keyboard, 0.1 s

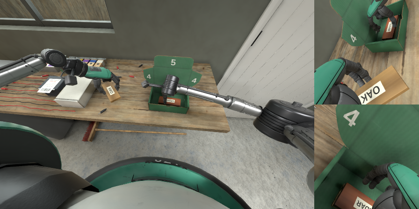R 47 471 378, -1 100 0, 16 0 99, 58, tips 15 10 124, 24 83 125, 6 83 125, -10 41 65, -21 40 59. L -231 382 352, 0 100 0, -84 0 -54, 44, tips 14 -16 124, 24 -75 125, 6 -75 125, -10 -42 56, -22 -42 51. Base. Head 8 53. Camera 528, -1 82 57, 100 1 0

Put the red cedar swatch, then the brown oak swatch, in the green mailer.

R> d9 r18 s8 L> x15
